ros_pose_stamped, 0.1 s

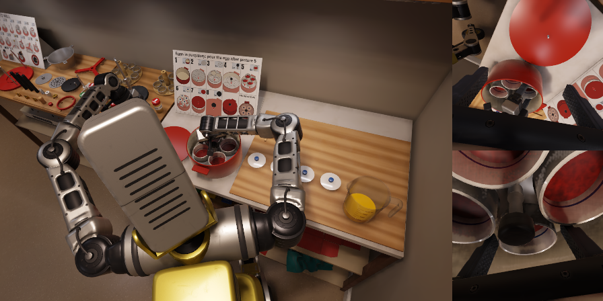R 565 -55 61, 42 3 -91, -9 100 -1, 90. L 567 175 231, -6 -31 -95, 98 -18 0, 110. Base. Camera -163 -129 964, 59 2 -81, -12 -99 -12
right_pose: {position: {x: 0.5650, y: -0.0551, z: 0.0614}, orientation: {x: -0.043, y: 0.975, z: 0.006, w: 0.217}}
right_gripper: {position: 0.0903}
left_pose: {position: {x: 0.5666, y: 0.1748, z: 0.2306}, orientation: {x: 0.757, y: 0.634, z: -0.123, w: 0.102}}
left_gripper: {position: 0.1100}
base: {forward: 0.0000, left: 0.0000, turn_left: 0.000}

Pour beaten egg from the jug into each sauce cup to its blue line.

right_pose: {position: {x: 0.5649, y: -0.0549, z: 0.0609}, orientation: {x: -0.042, y: 0.975, z: 0.006, w: 0.217}}
left_pose: {position: {x: 0.5665, y: 0.1747, z: 0.2306}, orientation: {x: 0.757, y: 0.634, z: -0.123, w: 0.102}}
